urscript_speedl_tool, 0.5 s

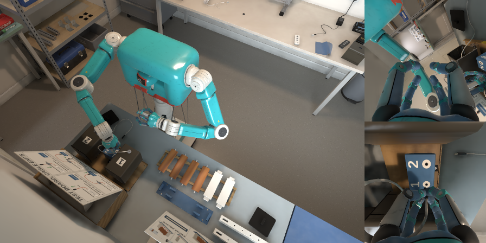R -379 1198 556, 1 100 0, 97 -1 23, 2, tips 0 -5 121, 7 0 123, 0 11 123, -8 0 122. L -221 1053 693, -88 13 46, 20 97 11, 29, tips 0 21 123, 22 0 123, 0 -21 123, -22 0 123. Base. Camera 1337, 1 85 53, 100 -2 0

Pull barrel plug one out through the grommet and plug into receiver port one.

speedl(in_tool([0.001, 0.005, 0.033, -0.09, 0.03, 0.00]), a=5) # right
rq_move(255) # right
set_thumb([0.000, 0.000, 0.000]) # right
set_index([0.000, 0.000, 0.000]) # right
set_middle([0.000, 0.000, 0.000]) # right
set_ring([0.000, 0.000, 0.000]) # right
speedl(in_tool([0.000, 0.000, 0.000, 0.00, 0.00, 0.00]), a=5) # left
rq_move(195) # left
set_thumb([0.000, 0.000, 0.000]) # left
set_index([0.000, 0.000, 0.000]) # left
set_middle([0.000, 0.000, 0.000]) # left
set_ring([0.000, 0.000, 0.000]) # left
set_base([0.000, 0.000, 0.000])
